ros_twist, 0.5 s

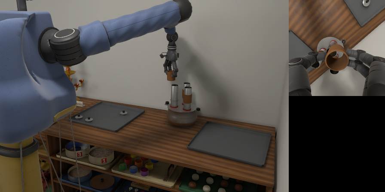R 895 -381 337, 1 1 -100, 72 70 1, 48, tips 0 -37 162, 15 33 160, -15 33 160. Base. Camera -838 -1066 823, 84 43 -32, 46 -89 -1

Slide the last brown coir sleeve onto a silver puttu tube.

twist: {linear: {x: -0.002, y: -0.048, z: -0.039}, angular: {x: -0.01, y: 0.00, z: -0.05}}
gripper: {position: 0.033}
thumb: {thumb_x: 0.000, thumb_y: 0.000, thumb_z: 0.000}
index: {index_x: 0.000, index_y: 0.000, index_z: 0.000}
middle: {middle_x: 0.000, middle_y: 0.000, middle_z: 0.000}
cmd_vel: {linear: {x: 0.000, y: 0.000}, angular: {z: 0.000}}
